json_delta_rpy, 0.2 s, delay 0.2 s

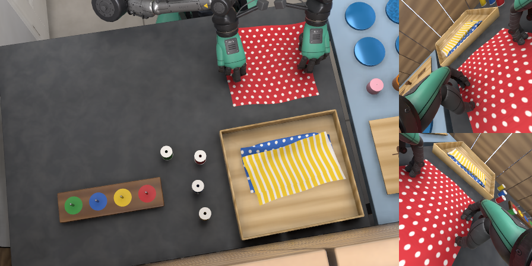R 408 -66 15, 1 1 -100, 100 -3 1, 45, tips 15 8 124, 24 66 125, 6 71 125, -10 40 66, -21 40 59. L 438 129 15, 1 0 -100, -97 24 -1, 41, tips 15 -13 125, 24 -67 126, 6 -70 126, -10 -40 66, -21 -39 59. Base. Camera 879 -313 1327, -23 7 -97, 27 96 1

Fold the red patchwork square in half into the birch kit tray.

{"right": {"position": {"x": 2.8, "y": -0.5, "z": -0.5}, "grip": 0.25, "index": {"index_x": 0.0, "index_y": -2.5, "index_z": 0.0}, "middle": {"middle_x": 0.0, "middle_y": -2.7, "middle_z": -0.1}}, "left": {"position": {"x": 2.8, "y": -0.6, "z": -0.3}, "grip": 0.24, "thumb": {"thumb_x": -0.1, "thumb_y": -2.8, "thumb_z": 0.1}, "index": {"index_x": 0.1, "index_y": 4.0, "index_z": -0.3}, "middle": {"middle_x": 0.0, "middle_y": 3.2, "middle_z": 0.0}}}
